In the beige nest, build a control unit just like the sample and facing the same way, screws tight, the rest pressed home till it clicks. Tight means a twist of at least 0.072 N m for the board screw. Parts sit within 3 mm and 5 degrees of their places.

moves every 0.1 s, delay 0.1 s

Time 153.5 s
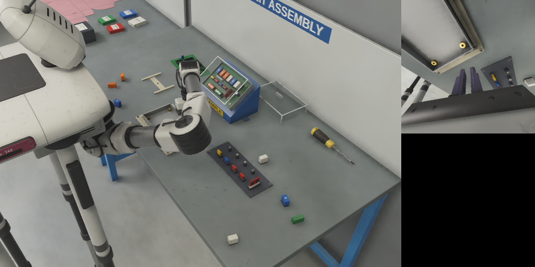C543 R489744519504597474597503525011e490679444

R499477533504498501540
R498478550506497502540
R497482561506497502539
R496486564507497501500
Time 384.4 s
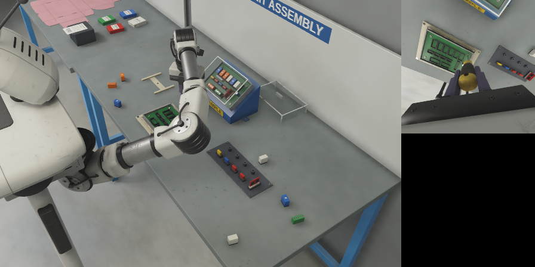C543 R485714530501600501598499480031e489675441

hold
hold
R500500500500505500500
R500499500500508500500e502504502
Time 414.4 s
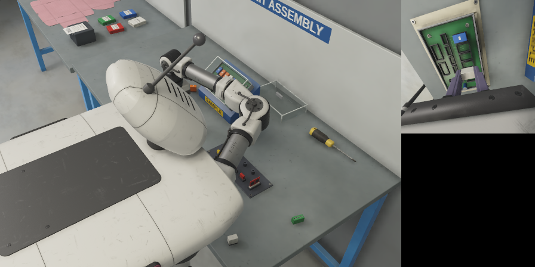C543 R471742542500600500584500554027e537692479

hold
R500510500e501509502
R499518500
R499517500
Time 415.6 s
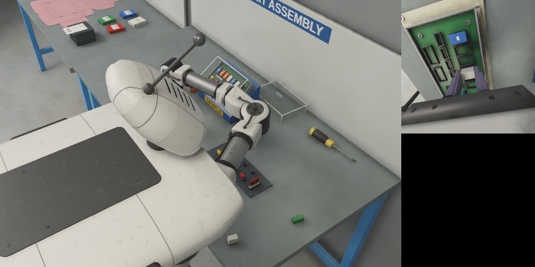C543 R471750542500600500584500555027e538697480

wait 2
R500503500
R500501500500500500514
R499500500500500500506
hold
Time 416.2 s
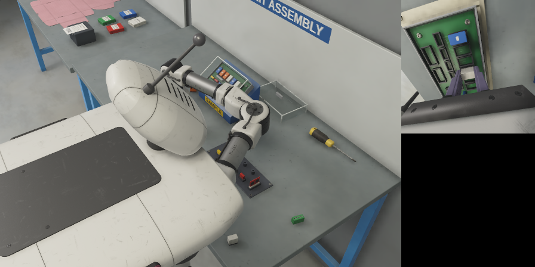C543 R471751542500600500584500554027e538697480

hold
R500498500
R501487500
R503475498500499500500
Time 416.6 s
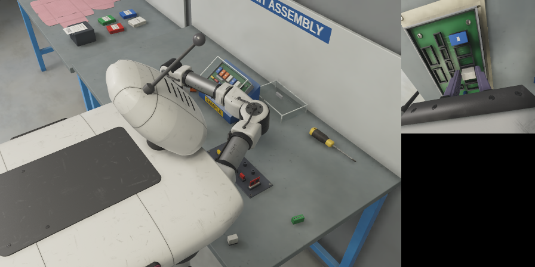C543 R471751542500600500584500554033e537697480

R513467487501494501500
R525468474502489501500
R536478462502486502500
R543490454502484502495
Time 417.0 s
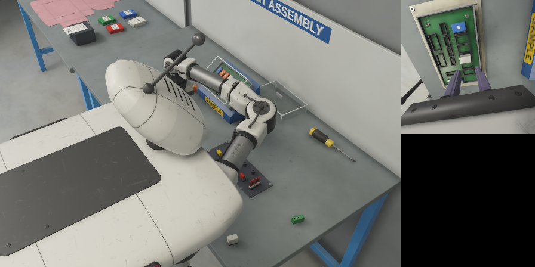C543 R477738536499600501579500561033e544691475

R546498451501484503500
R546501450501484503500e546517447
R546502450501484502505
R546502450501483502500
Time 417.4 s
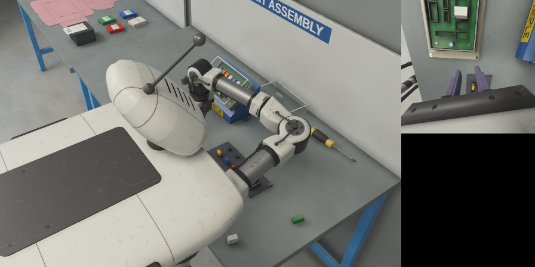C543 R496736516495600504563500578028e565694454

R546502450501483503500
R546502450501484503500e525516429
R546503450500484503500e517510427
R545502449500483503500e510506423
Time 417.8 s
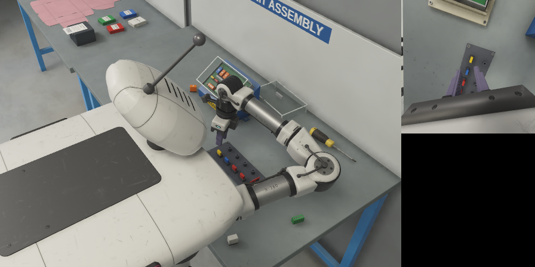C543 R516737495490599506542499591028e578702425

R546502449500483503500e503507423
R546502449500483503500e495501423
R546502450499484504500e487491426
R546502449499484504500e480486430
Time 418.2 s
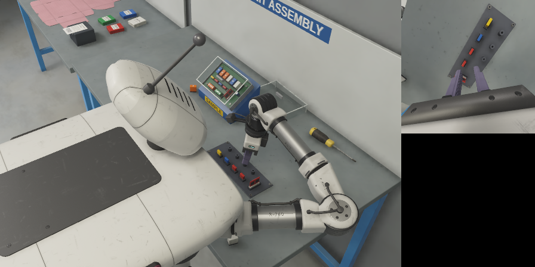C543 R536737474484599504518499598028e580704392

R546502449499483503500e477489437
R545502449499483503500e474487444
R545503450499484503500e471479452
R544506450499484503500e471477461
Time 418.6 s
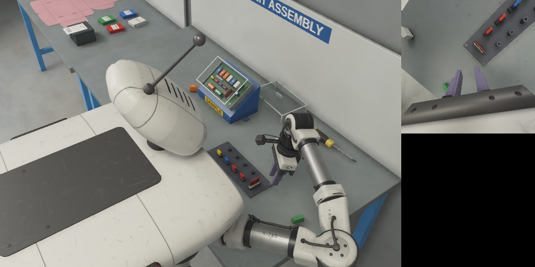C543 R555738452479598499494500600028e571699364

R537514454499485503500e474481469
R529520461499488503500e483496479
R516519476499492501500e492505488
R505514490499496500500
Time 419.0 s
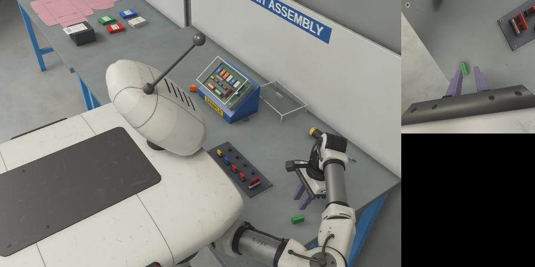C543 R571743433475597493473499596028e561693350

R500507498
hold
R500501500
hold
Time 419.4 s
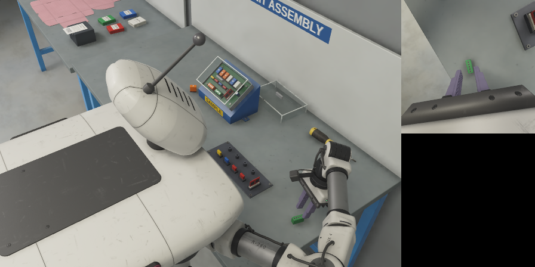C543 R573747430475597492469500595028e560695349

hold
hold
R498510501
R496519502501499500500
R495520502
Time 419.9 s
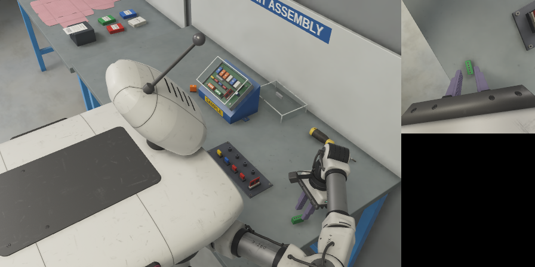C543 R572750431475596492469500595028e560696349

R496516500
R498509499
R499504499
hold
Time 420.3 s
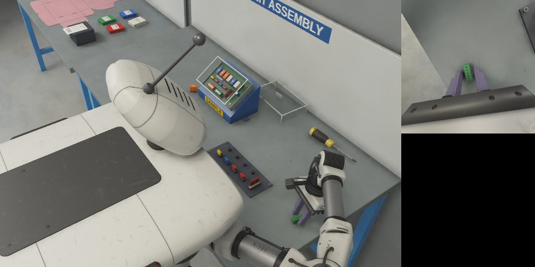C543 R571756431475597492469500595028e561699348

hold
hold
R500500500500500500472
hold
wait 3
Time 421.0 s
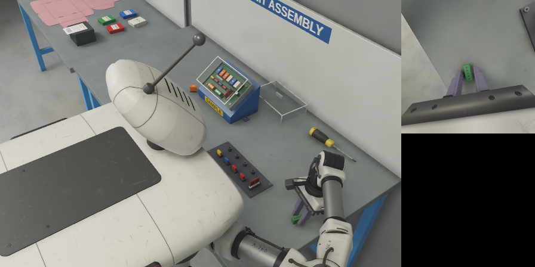C543 R571756431475597492469500595018e560700348

hold
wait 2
R500499500
R500496500
R497489502500498500500
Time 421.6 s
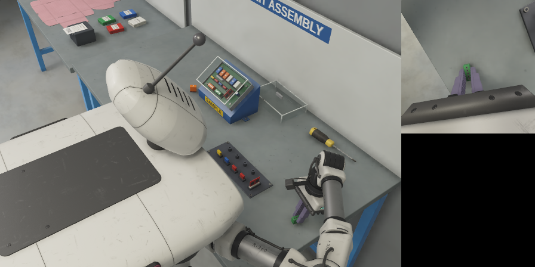C543 R571756431475597492469500595013e560700348

R493481506499495500500
R482477516499490500500
R468477528500484500500
R458482537500480500500e521484538
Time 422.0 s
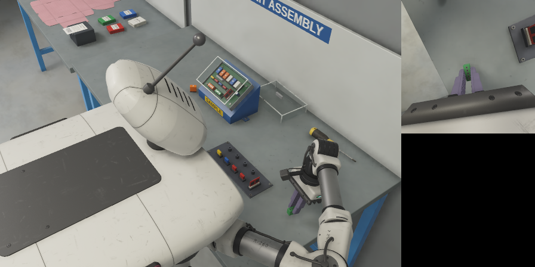C543 R565748435477597489458500591013e562696351

R453489541500478500500
R452493543500478501500
R452494543500478501500
R452495543500478501500e518489569
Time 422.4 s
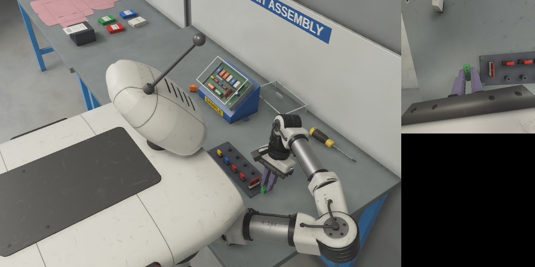C543 R545743453482597482431501573013e572690371

R452495544501478501500e511488573
R452495544501479500500
R452495544500479500500
R452494544500478501500
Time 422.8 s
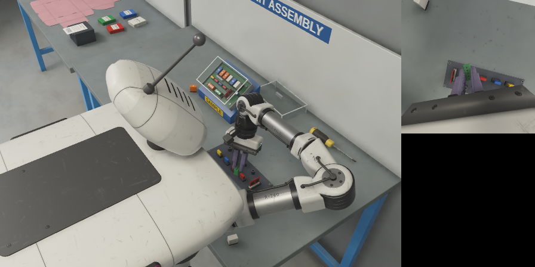C543 R524740471489597477412501547013e577685403

R452495544500478501500e484495576
R453495544501479500500e476495573
R453495545501479500500e469496570
R453495545501478501500
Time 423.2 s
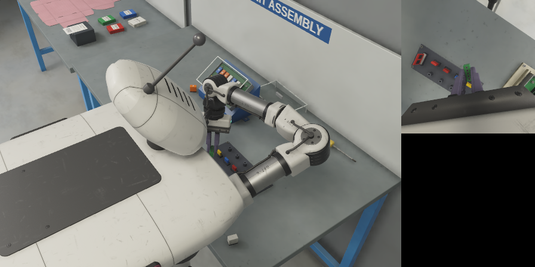C543 R503738490496596474401501516013e570683437

R453495545500478501500
R452495546500478500500
R452495546501478500500
R453496546501479500500e446502546
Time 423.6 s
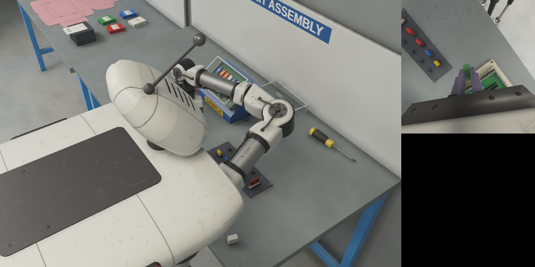C543 R481735509505596473401500483013e552684464

R453498546501479500500
R456504543501479500500
R462514538501482500500
R474518527501487500500
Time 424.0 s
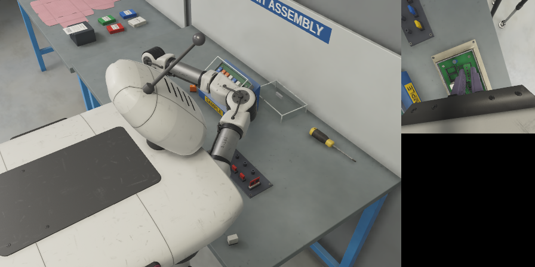C543 R461736527512596476411500453013e527686483

R488516514501493500500
R498511506501497500500
hold
R501502501
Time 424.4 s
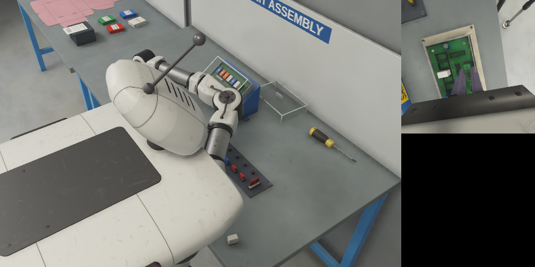C543 R456742532514596478416500445013e518690488

hold
hold
hold
R501508500
R501516500
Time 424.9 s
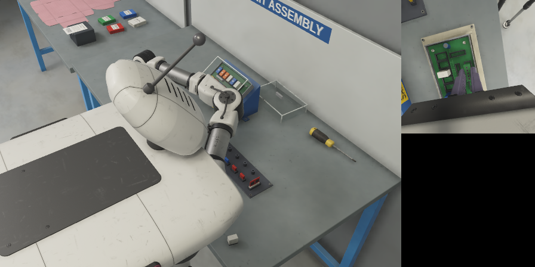C543 R456742532514597478416500445013e518691488

R501515500
R501509500
R500507500
R500507500
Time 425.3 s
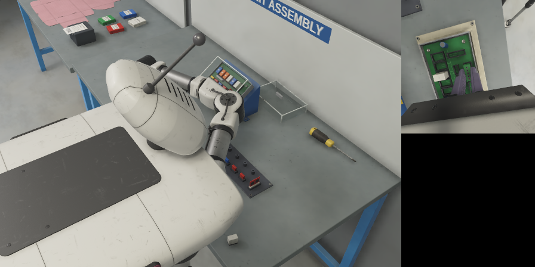C543 R457748532514596478416500445013e519693488

R500507500
R500507500
R500508500
R500509500
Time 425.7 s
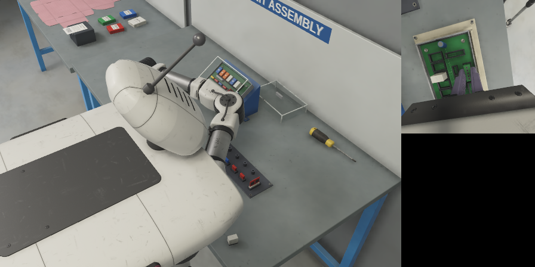C543 R456749532515596478416500445013e519694488

R500508500
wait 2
R500503500
R500501500500500501515
R500500500500500501506
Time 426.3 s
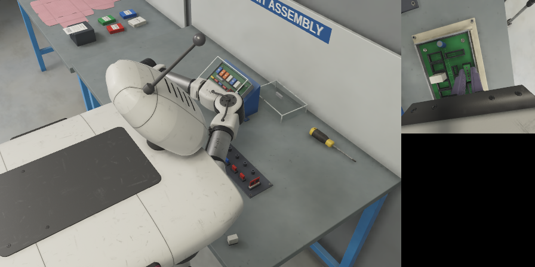C543 R456750532515597478416500445013e519695489

hold
hold
hold
hold
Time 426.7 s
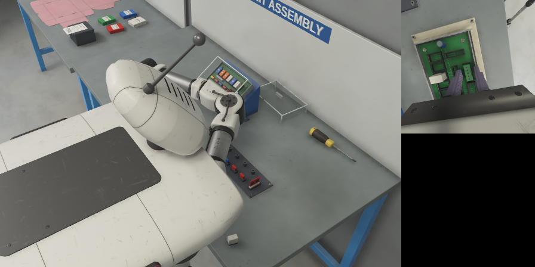C543 R456750532514597478416500445021e519695488

R500498500
R500490500
R501480499500503500500
R506476496501516500500
